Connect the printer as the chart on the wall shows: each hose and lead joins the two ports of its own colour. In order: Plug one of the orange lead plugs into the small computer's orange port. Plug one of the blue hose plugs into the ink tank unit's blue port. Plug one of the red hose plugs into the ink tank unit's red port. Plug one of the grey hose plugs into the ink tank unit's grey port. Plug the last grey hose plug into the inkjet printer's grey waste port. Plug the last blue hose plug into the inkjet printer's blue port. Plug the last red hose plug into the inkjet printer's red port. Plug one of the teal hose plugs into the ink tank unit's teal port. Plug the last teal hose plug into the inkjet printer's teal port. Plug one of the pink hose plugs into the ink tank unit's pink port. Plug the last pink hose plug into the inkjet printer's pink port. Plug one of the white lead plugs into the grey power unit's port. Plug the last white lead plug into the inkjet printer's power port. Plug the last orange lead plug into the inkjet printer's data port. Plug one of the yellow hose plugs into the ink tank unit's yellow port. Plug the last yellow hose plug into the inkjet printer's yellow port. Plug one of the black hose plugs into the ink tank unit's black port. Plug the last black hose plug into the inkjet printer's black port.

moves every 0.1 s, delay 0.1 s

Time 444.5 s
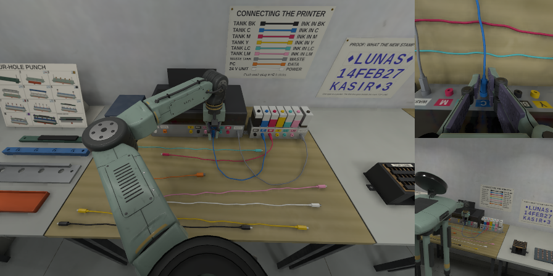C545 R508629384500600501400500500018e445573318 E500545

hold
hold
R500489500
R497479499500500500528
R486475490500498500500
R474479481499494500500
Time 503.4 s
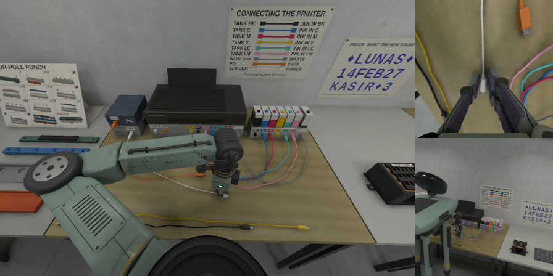C545 R513639320500600500526500596017e426579297 E500545

R500502500500500500492
R500502500500500500492
R500502500500500500492
R500502501500500500494
R500502501500500500494
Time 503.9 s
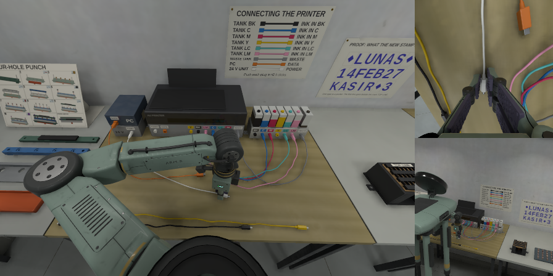C545 R513639320500600500527500596012e426579297 E500545

R500502500500500500494
hold
hold
hold
hold
R499486501500498500500
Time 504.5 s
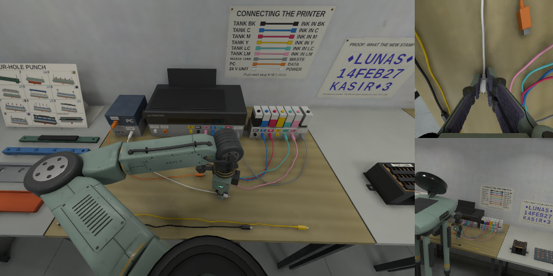C545 R513639320500600500527500596011e426579297 E500545

R496471503500495500500e499483497
R485462512500487500500e492478487
R472463522499478500500e489479479
R461475530499470500500
R455488534500466500500
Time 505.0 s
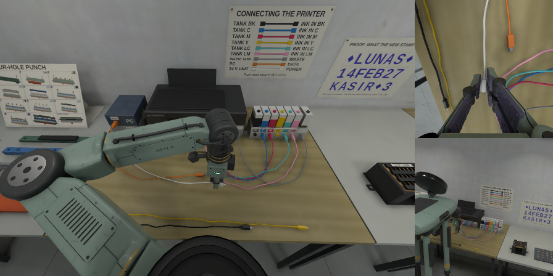C545 R507625325500600500508500600011e423572292 E500545

R454495535500464500500
R456497534500463501500e493493483
R457498533500463501500e496492488
R458498532501464501500e497494491
R457498533501464501500e498495494
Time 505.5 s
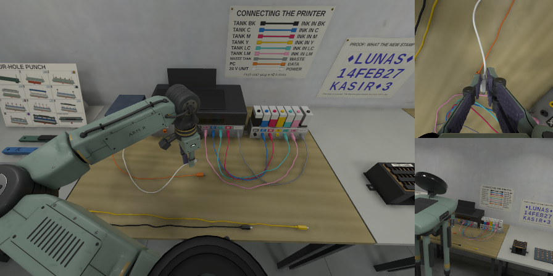C545 R483621343501600499445501583011e418569281 E500545

R457498533501464501500e500495498
R455498535500464501500e502494503
R454498536500465501500e503496506
R453499537501469501500e504498509
R454501538501473501500e506499513
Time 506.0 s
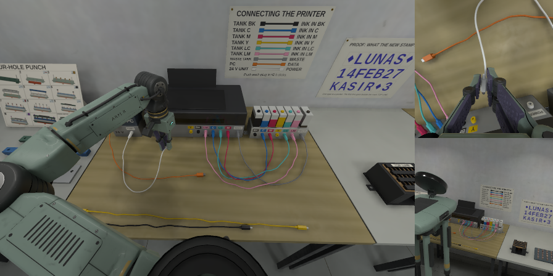C545 R459620362501600499405501530011e419567282 E500545

R460509538501482501500e508504518
R469519536501492501500e510511523
R483522526501498501500e508512518
R494519516e505509510
R500511507
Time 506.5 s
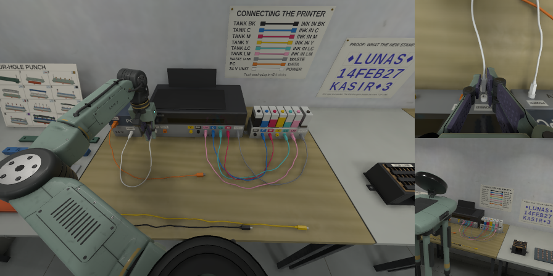C545 R440626380501600499400501502011e423570292 E500545

R501504502
hold
hold
R502500502500498500500
R503499504500496500500
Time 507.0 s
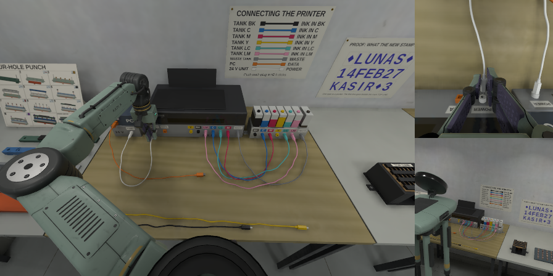C545 R440629382500600500400500502011e424572293 E500545

R502499505
R500500506
R500500506
R500500508
R500500509
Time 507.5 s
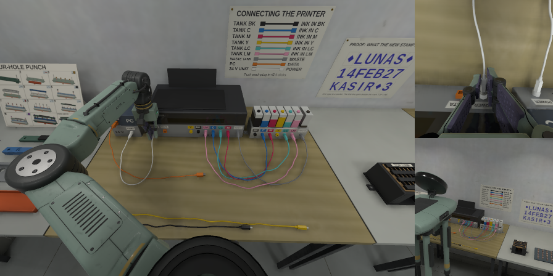C545 R441629384500600499400500498011e425572296 E500545

R500500510
hold
hold
R500500502
R500500499
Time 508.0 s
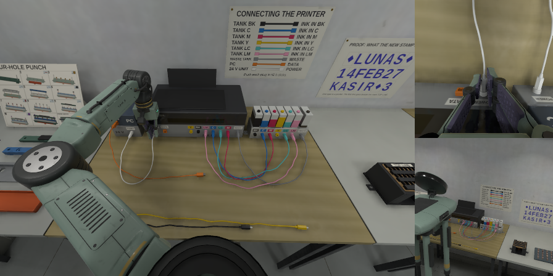C545 R441629386500600498400500498011e426572298 E500545

hold
hold
hold
R500500501500500500511
hold
hold
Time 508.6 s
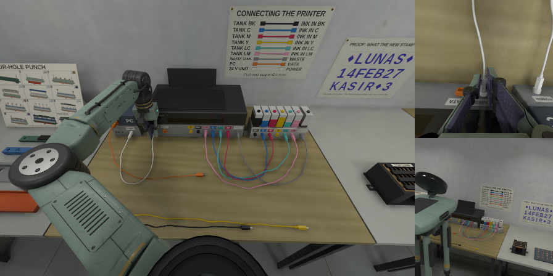C545 R441629385500600500400500498012e426572296 E500545

hold
hold
hold
R500489500
R502479497500500500528e500487498
R511475484500502500500e494485487
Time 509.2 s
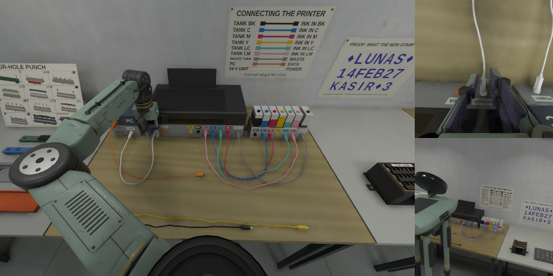C545 R441627386500600500400500498022e426571296 E500545

R522479470500507500500e489488479
R533489463500518500500e488494477
R540498463499530499500e490500481
R539502466499536499500e492503485
R535503470499536499500e495505491
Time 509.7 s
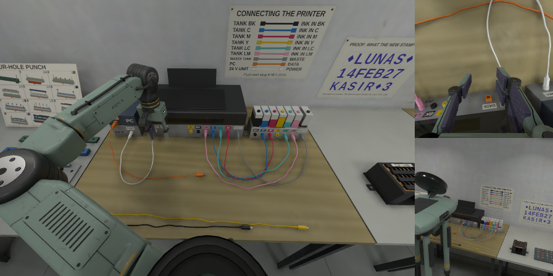C545 R454619371499600501403499524050e421566287 E500545

R534503471499537500500e496505493
R533503472499537500500e497505495
R532503472499537499500e498506497
R534503471499538499500e499506499
R536505470499537500500e500506502
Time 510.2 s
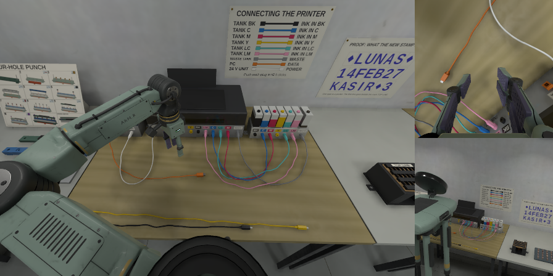C545 R471620357499600501436499576050e419569283 E500545

R538508468499535500500e501509505
R531513474499526499500e501511505
R521518482499516499500e501509504
R511514491499508499500e501508503
Re500504501
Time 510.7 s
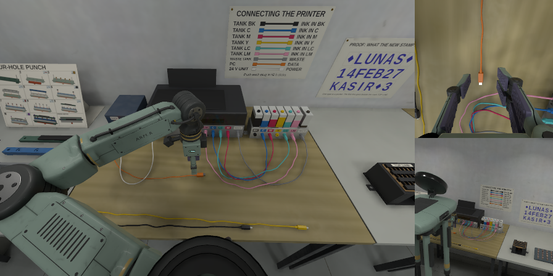C545 R490626341500600500492500600050e419573285 E500545

hold
hold
R501509500500500500467
R502518500
R502522499
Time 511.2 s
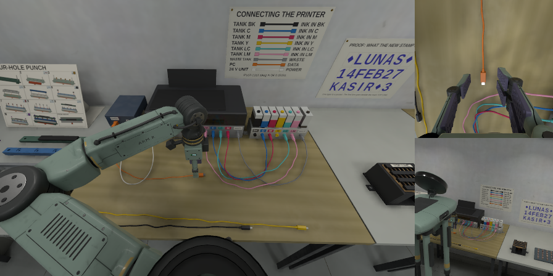C545 R490629340500600500494500600050e419575285 E500545

R502521500
R501517500
R500513500
hold
hold
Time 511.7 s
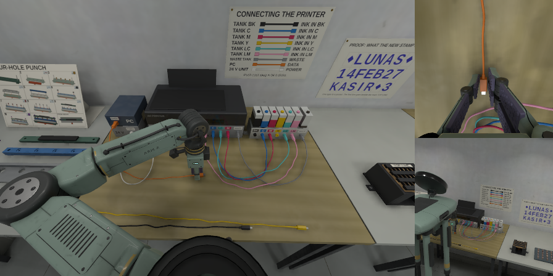C545 R491639340500600500494500600017e419581285 E500545

R500502500500500500483
hold
hold
hold
hold
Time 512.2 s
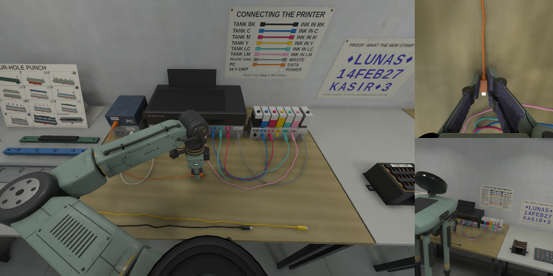C545 R491639340500600500494500600013e419581285 E500545

hold
hold
hold
hold
hold
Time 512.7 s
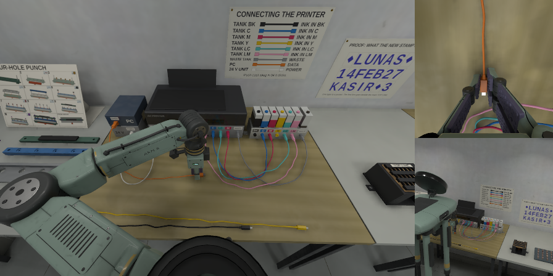C545 R491639340500600500494500600012e419581285 E500545

R499486501500497500500e499489499
R496470503500493500500e500480499
R488462510500481500500
R480465518500469500500
R473475524499464500500
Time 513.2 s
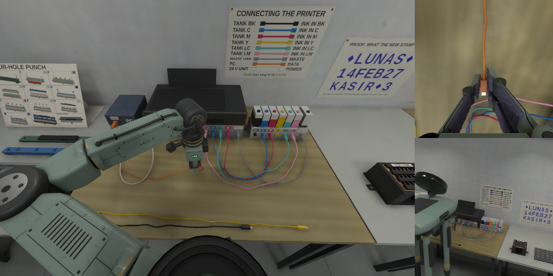C545 R489628342500600500480500598012e419574285 E500545

R471487527499463500500e500488498
R471494527500463500500e500490498
R471497527501463501500e501491500
R470498526501463501500
R470498527501463501500
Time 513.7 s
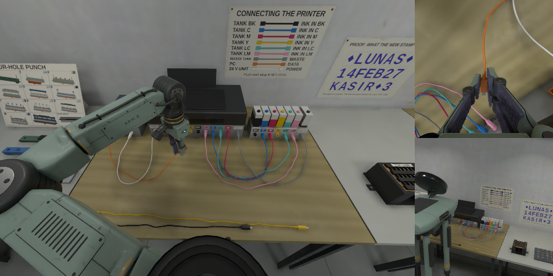C545 R474621356501600499422501563012e419568284 E500545

R467498531500464500500
R465500534500467500500e506496511
R467510536501476501500e508500516
R472518536501488501500e509509519
R484522527501496501500e508511517
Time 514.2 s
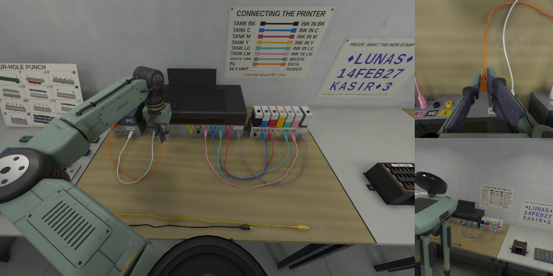C545 R456622373501600499400501505012e422567290 E500545

R494520516
R500512507
hold
hold
R500500500
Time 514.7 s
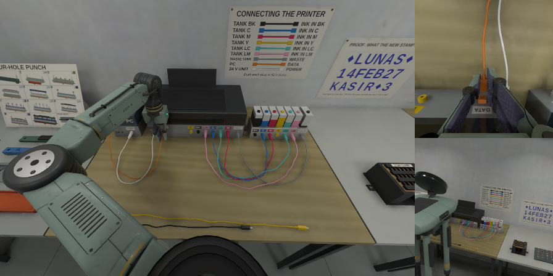C545 R451629381500600500400500501012e425572295 E500545

hold
R502500501500499500500
R503500502500498500500
R503500503
R501500503
R500500504
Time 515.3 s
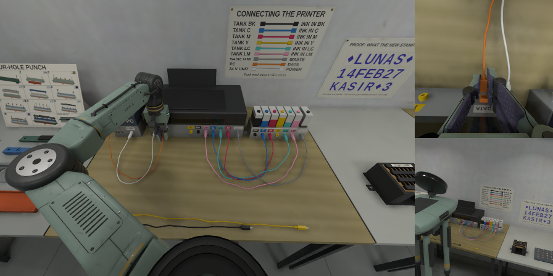C545 R452629382500600500400500500012e425572296 E500545

R499500505
R500500506
R501500507
R501500509
R501500510
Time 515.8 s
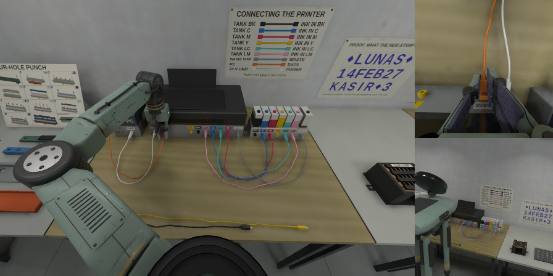C545 R452629384500600499400500500012e427572298 E500545

R500500509
R500500505
R500500502
R501500499
hold
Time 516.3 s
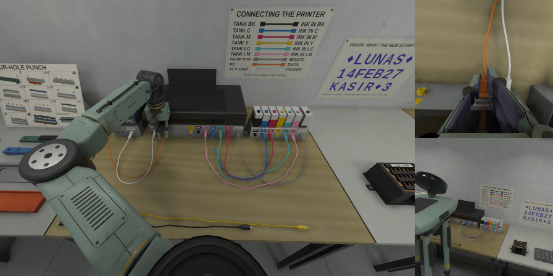C545 R452629386500600499400500500012e427572299 E500545

hold
hold
R500500501500500499510
hold
hold
